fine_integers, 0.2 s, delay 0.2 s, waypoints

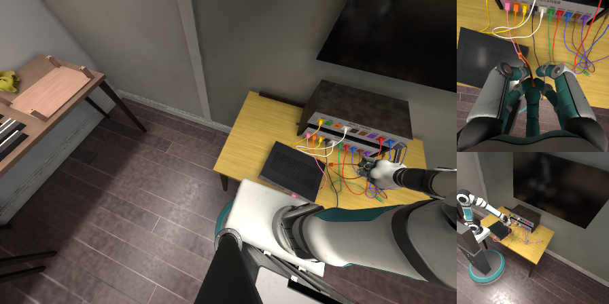R 378 -229 1048, 44 7 -90, -62 -70 -36, 16, tips 0 -22 147, 21 -7 147, 5 4 141, 12 -17 93, -4 -3 141. Base. Camera -3 209 1637, 39 16 -91, 37 -93 0
37809,-22916,104833,-26330,10808,-5666,1650,0,-2205,14672,2141,-690,14681,455,360,14142,1218,-1697,9308,-438,-321,14148,0,0,0

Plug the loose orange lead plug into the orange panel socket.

36314,-30816,102241,-26265,11312,-5656,1501,0,-2219,14678,2080,-648,14697,-254,-251,13614,1204,-1667,9361,215,99,13611,-13,3,-2
